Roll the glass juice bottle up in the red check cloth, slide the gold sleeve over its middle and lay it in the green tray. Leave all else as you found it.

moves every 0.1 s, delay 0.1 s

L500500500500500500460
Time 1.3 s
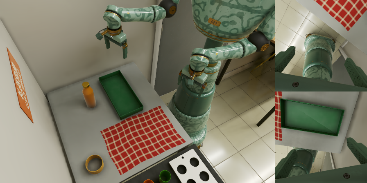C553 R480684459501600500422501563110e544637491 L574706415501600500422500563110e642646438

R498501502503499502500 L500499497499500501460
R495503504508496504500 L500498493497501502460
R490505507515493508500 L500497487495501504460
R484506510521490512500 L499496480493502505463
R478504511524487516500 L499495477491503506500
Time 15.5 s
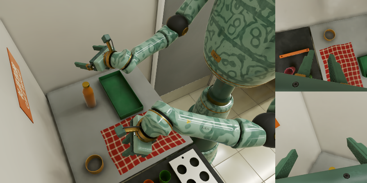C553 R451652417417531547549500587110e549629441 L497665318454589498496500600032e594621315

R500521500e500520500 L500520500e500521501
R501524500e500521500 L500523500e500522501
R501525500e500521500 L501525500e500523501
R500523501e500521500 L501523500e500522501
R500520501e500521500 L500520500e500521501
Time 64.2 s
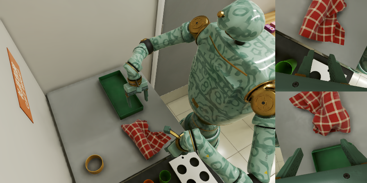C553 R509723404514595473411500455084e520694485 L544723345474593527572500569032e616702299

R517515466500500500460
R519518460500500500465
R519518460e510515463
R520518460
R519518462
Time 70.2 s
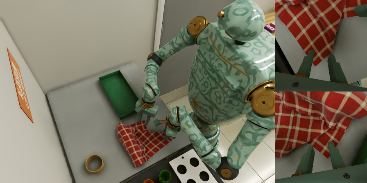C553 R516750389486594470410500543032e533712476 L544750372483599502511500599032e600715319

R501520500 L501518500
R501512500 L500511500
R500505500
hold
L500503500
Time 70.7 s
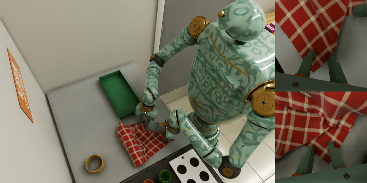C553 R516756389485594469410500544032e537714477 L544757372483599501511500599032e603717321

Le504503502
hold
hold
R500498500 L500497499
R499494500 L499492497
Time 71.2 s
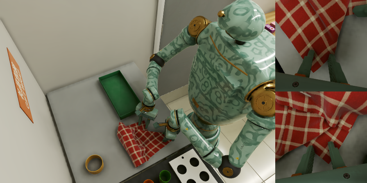C553 R516756389485594469410500544031e537714477 L544757372483599501511500599032e604718322

R495494499 L495493494
R493498499 L494498493
R495504500 L496504495
R498507500 L499507498
R501505500 L501505500
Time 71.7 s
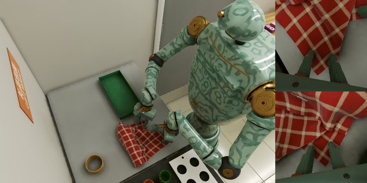C553 R513756389485594469410500544032e536714476 L542756369483599502511500599032e603717321

hold
hold
hold
R507502497500500500490 L501501508500500500490
R512502494500500500490 L501500514500500500490
R509502496501500500490 L501500510500500500490
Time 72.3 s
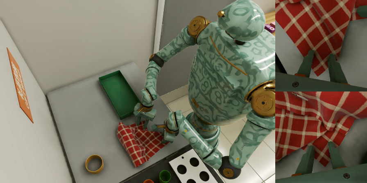C553 R515756388485594469410500544030e536714476 L543757371483599502511500599025e603717321

R504502499501500500490 L501500504500500500490
R502502500500500500490 L500500500500500500493
R501502500500500500494 L500500500500500500494
R500502500500500500495
L500500500500500500495
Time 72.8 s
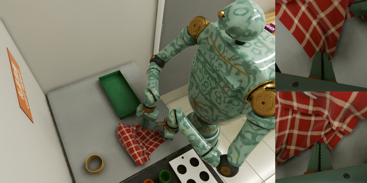C553 R517756387485594469410500544002e537715475 L543757373483599502511500599002e602718323

R501502501
hold
hold
R501496504 L501495500
R502491508 L501489500
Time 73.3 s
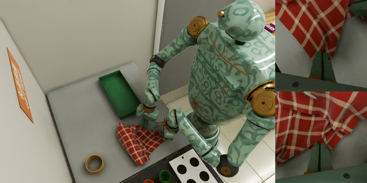C553 R517756387485594469410500544002e537715475 L543756373483599502511500599002e602718323

R503488515 L503487498
R505489522500499500500 L505489496500501500500
R509492524500494500500 L507493495500507500500
R512496523501490500500 L508496495500512500500
R513500519501493500500 L509499495500508500500
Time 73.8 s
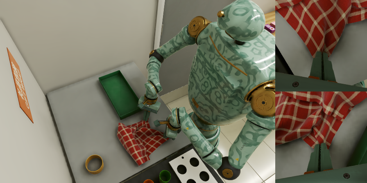C553 R520751398486594468408500539002e536713484 L545751371483598503518500598002e602716320

R515502515500496499500 L510502494500504499500
R517503511500495499500 L511503495500508499500
R517504509500492500500 L511504497500514500500e513501495
R515505507500494500500 L510505499500510500500
R514505505 L508505500
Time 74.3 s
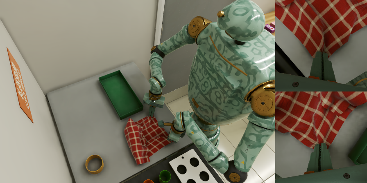C553 R528753405491594467404500527002e539713493 L550752369484599506535500594002e608715316

R512505505 L507505501
R510504504 L507504502
R508504504 L506503502
R506504503 L505503502
R505503502 L504503502
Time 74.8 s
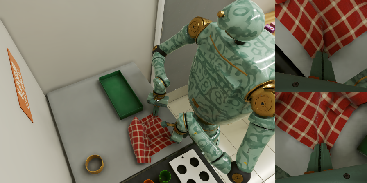C553 R534755407491594467404500527002e542714496 L554755369484599506536500593002e611716315

R504502502 L503503502
L502502501
R501501501
hold
hold
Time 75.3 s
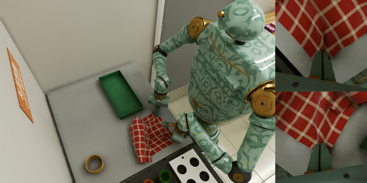C553 R535756408491594467404500526002e543714497 L555756370484599506536500593002e612717316

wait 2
L498500493500500500530
L495499488
L496490490
L498481494
L499486498
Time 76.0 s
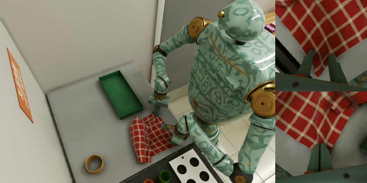C553 R535756408491594467404500526002e543714497 L553753366484599506536500593032e612715313

hold
L500499500
hold
L499497499500500500540
L492481496500501500540
L484465493500503500540
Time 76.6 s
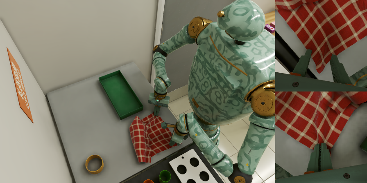C553 R535756408491594467404500526002e543714497 L553749365484599506536500593058e610713312

R500500500 L477468493501510501513e475485494
L472479496501517501500e479492501
L471490499501522501500e482497507
L472497501502523501500e486501511
L474500501502524501500e487502512
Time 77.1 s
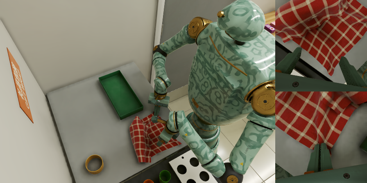C553 R535756408491594467404500526002e543714497 L538737363486598513561499579084e598707311

L475500500502524502500e486501512
L474500500502523502500e485500513
L473500501501523502500e482499514
L474500501501524502500e481497515
L474499500501524502500e480496515
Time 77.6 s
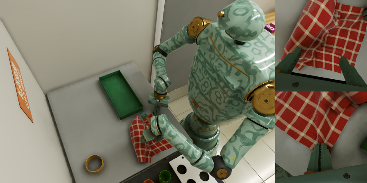C553 R535756408491594467404500526002e543714497 L524738363492597521590498544084e589707318

L475499500501524502500
L477500500501522502500
L486500500501513501500
hold
hold
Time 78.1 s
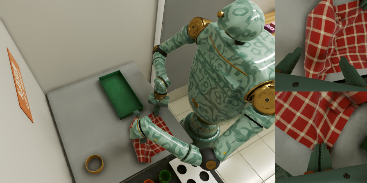C553 R535756408491594467404500526002e543714497 L513738363499596526600499510084e579704325

hold
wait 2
L500500500
L499500499
hold
hold
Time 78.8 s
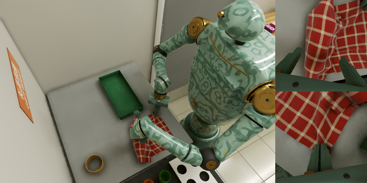C553 R535756408491594467404500526002e543714497 L513738363498597526599499510084e579704325

hold
L499512500
L497524500
L497528500
L497527500500500501500
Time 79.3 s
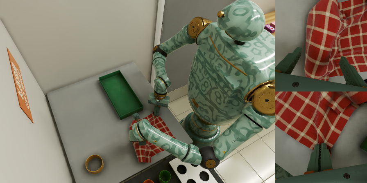C553 R535756408491594467404500526002e543714497 L512745363498597526599499510084e580706327

L498522500
L500514500
L500506500
hold
hold
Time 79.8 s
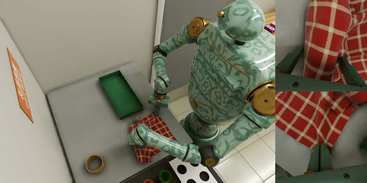C553 R535756408491594467404500526002e543714497 L511753363497597526599500510084e581709330

hold
L501500500
L501500500500500500460
L500500500500500500460
L500499500500500500460
L500499500500500500490
L500499500500500500490
L501499501500500500490
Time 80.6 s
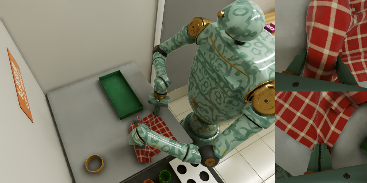C553 R535756408491594467404500526002e543714497 L511753363498597526599500510059e582709330

L500498501
L500495500
L499494500500497500500
L497495500500490500500e501502503
L495497501500485500500
L494498501500483500500
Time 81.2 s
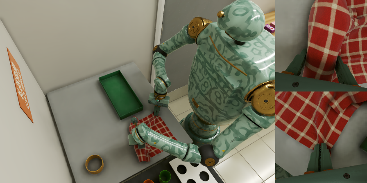C553 R535756408491594467404500526002e543714497 L510752363495597525598499520059e581709331

L495497500500483501500
L496497500500483501500
L497499500500487500500
L499502500
L500503500
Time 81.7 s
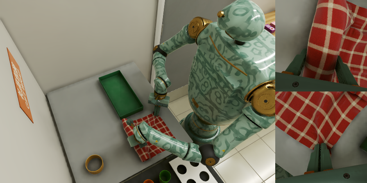C553 R535756408491594467404500526002e543714497 L508752363488597523589500546059e582711332

hold
hold
hold
R492501502500500500540 L501500500500500500523
R485499504 L501496500
R489485503 L500479500
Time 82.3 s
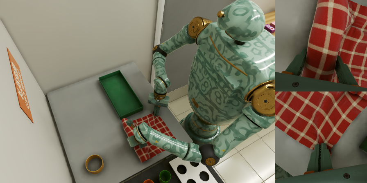C553 R534756408491594467404500526012e543714498 L508753363488597523589500546061e583711332

R495470499500498500500 L501462499500499500500
R496469488500493500500e483493484 L509457493501498501500
R493476477501488500500e482495473 L519461486502496501500
R492484470501485500500 L528472477503494501500
R491488469500484500500 L535481471504493501500e533500466
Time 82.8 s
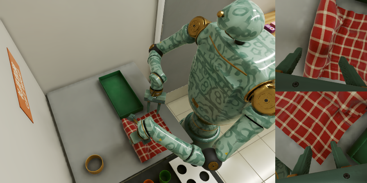C553 R529744403495594466401500516042e535710492 L511735360486596523587501550082e583707324

R491490469500484500500 L539485470504492502500e540501467
R491489469500484500500 L540485469504492502500e543498467
R491490470500484500500 L539485469504492501500e544494469
R490490470499484501500 L536487471504492501500e543492473
R491490470499484501500 L522492483
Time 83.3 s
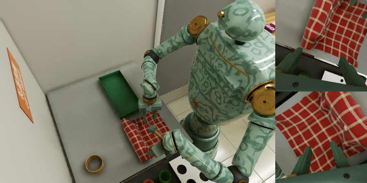C553 R524739386506594467401501485042e527706474 L532725343477594527578501562082e605706306

R491490471500484500500 L508498495501499500500
R489490471500484500500
R491491473500485500500 L500500500
R496494483499491500500
R499497495
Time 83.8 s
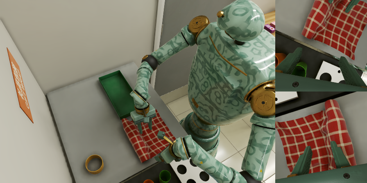C553 R518734369516594470411501455042e524698455 L537723339475593528576500565082e612704302

hold
hold
hold
hold
R486508493
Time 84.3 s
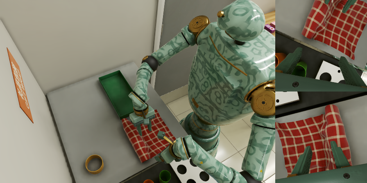C553 R518733368517594470412500453042e524698454 L537723339476593528576500565082e612704302

R473517486
R476521487
R486521493500500501500
R494517497
R498511499
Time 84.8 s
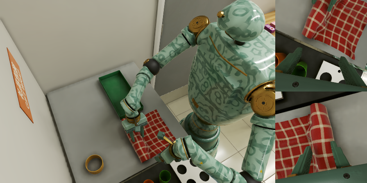C553 R508742363517594470412501453042e526697447 L537724339476593528576500565082e612704302

R495505497
R490499495
R487498494
R486497493
R487497493
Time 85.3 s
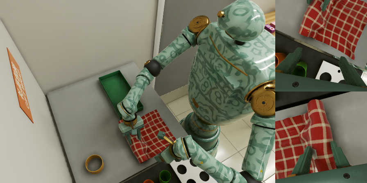C553 R504744361517594470412500453042e527696443 L537723339476593528576500565082e612704302

R487498493
R487499493
R488501494
R493502496 L500500500
R498502499
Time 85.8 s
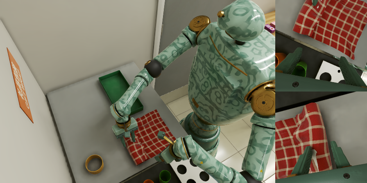C553 R497742357517594470412501453042e527689435 L537723339476593528576500565082e612704302

hold
hold
hold
R507503504
R513504507
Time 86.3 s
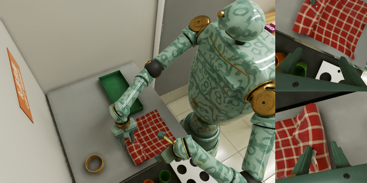C553 R497742357516594470412500453042e527688434 L537724339476593528576500565082e612704302

R515504509
R516504509
R517505509
R517505509
R517502509
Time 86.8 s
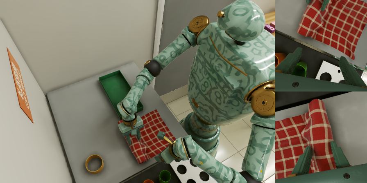C553 R505744362516594470412500453042e527696443 L537724339476593528576500565082e612704302

R517500509
R517499509
R516497509
R516497508
R516498508
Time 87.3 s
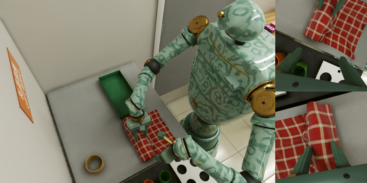C553 R514743366516594470412499453042e527701451 L537724339476593528576500565082e612704302

R514498507
R511499507
R511500506
R510500505
R506500503
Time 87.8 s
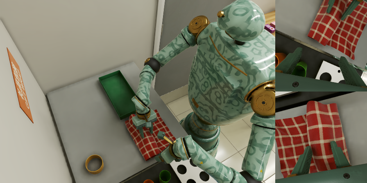C553 R521743370516594470412500453042e528704456 L537723339476593528576500565082e612704302

hold
R501501500
hold
hold
hold
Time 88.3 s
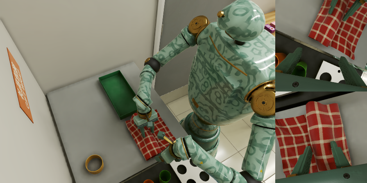C553 R522743370516594470412500453042e528704457 L537724339476593528576500565082e612704302

hold
hold
R500493500500500500540 L504507512499492498478
R499488500501500499540 L508514525498485496500
R494494501505500494528 L509515530498483496500
R489502500509500489500 L509515529498483496500e494510512
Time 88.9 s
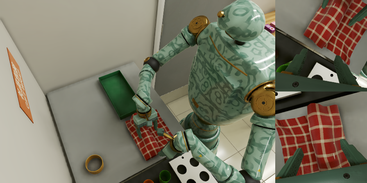C553 R522740370518594471412502453082e527702456 L539728346475594523565499576060e611706303

R493511498508500491500 L509516528498483496500e492511514
R500518496504500495500 L509516529498483495500e489510515
R505521496 L510516530498483495500
R506520497500500500500 L510515530497483496500
R506517497 L510515529497483496500
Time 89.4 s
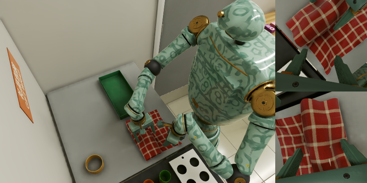C553 R520748369529594480413517454084e528700448 L544737362478597511537498593060e606711311

R504511498 L510516527498484496500
R502505499500500500500 L508520524499486496500
R501502500 L507524520499488497500e501514521
L504527511e511515517
L502527503500498499500
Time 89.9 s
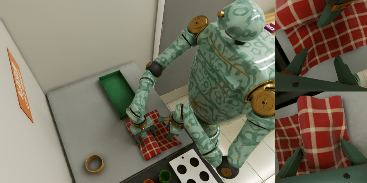C553 R522753368529594481413518454084e530702447 L549748375483598502511500599060e602717321

L501521500
L500514500
L500506500
hold
hold
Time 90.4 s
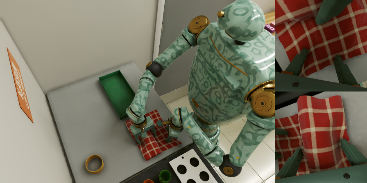C553 R522753368529594481413517454084e530702447 L549757375483599502510500599060e606720324

R500499500500500500460
R500499500500500500460
R500500500500500500460 L501501500
R501500500500500500490
R500500500500500500490
R500500500500500500490
R500499500
R500496500
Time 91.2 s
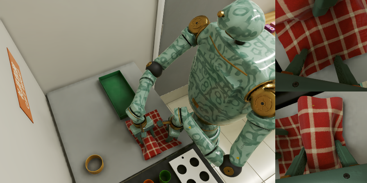C553 R522753368529594481413518454059e530702447 L549757375483599502510500599060e606720324

R500493500
R497490498499500501500
R493489496499500502500
R488490493499500503500
R483493491498500504500
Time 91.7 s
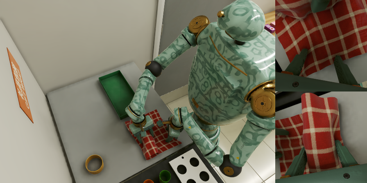C553 R520750367528594480413516454059e529700446 L549757375483599502510500599060e606720324

R482497491497500505500
R482498492497500506500
R485499493496500507500
R487500494495500508500
R493501498495500510500
